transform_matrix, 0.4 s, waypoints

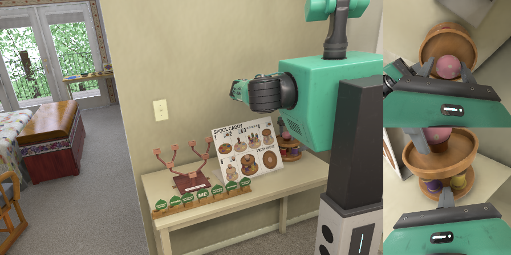R 526 -214 40, 42 73 -54, 87 -49 2, 0. L 561 -145 127, 1 -1 -100, 89 46 0, 66. Base. Camera -795 675 849, 91 -17 -38, -21 -97 -9
right matrix: 0.246 0.872 0.423 0.526 0.477 -0.489 0.730 -0.214 0.844 0.022 -0.536 0.040; gripper: 0.000
left matrix: -0.458 0.889 0.007 0.561 0.889 0.458 -0.014 -0.145 -0.016 -0.001 -1.000 0.127; gripper: 0.066
base: 0.000 0.000 0.000

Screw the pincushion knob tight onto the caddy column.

right matrix: 0.262 0.874 0.410 0.523 0.495 -0.486 0.720 -0.215 0.829 0.014 -0.560 0.027
left matrix: -0.700 0.714 0.003 0.562 0.714 0.700 -0.009 -0.144 -0.008 -0.004 -1.000 0.126
